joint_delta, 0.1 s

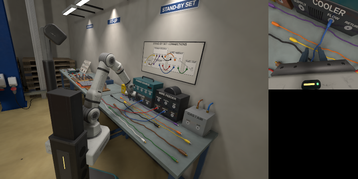R joints 22 19 118 22 18 -36, 576 -185 88, 46 -6 -88, -12 -99 1, 32. Torso joints 439. Base. Camera -637 -457 616, 93 19 -31, 23 -97 7

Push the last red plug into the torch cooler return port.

R450498505543505443500 B500500500
